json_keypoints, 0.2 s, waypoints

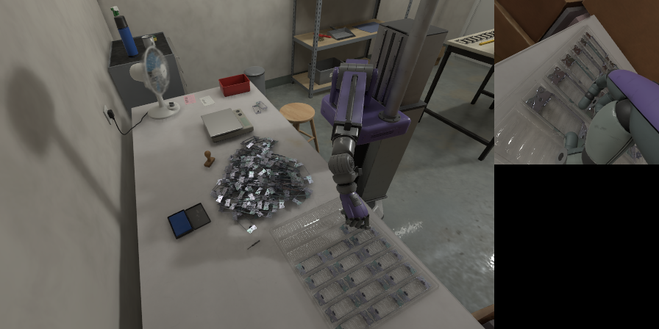R 310 528 18, 11 4 -99, -22 98 2, 16, tips 17 22 105, 18 72 106, 7 33 73, -8 29 67, -17 31 58. Base. Camera 736 954 819, -12 -73 -68, -97 24 -9
{"arm": {"points": [296.3, 522.5, 136.8, 313.6, 510.2, 17.3, 306.0, 544.9, 18.0], "thumb": [17.3, 22.0, 105.3], "index": [17.6, 72.3, 105.5], "middle": [6.9, 32.7, 73.0], "ring": [-8.0, 28.6, 67.0], "little": [-17.3, 30.8, 58.1]}, "base": [0.0, 0.0, 0.000]}

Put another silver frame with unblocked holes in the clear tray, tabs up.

{"arm": {"points": [315.8, 517.7, 166.8, 333.7, 502.4, 47.3, 324.7, 543.0, 48.0], "thumb": [16.5, 19.6, 106.0], "index": [16.8, 76.9, 105.5], "middle": [5.8, 36.2, 86.0], "ring": [-8.7, 31.1, 76.1], "little": [-17.3, 30.6, 68.3]}, "base": [0.1, -0.6, 0.000]}
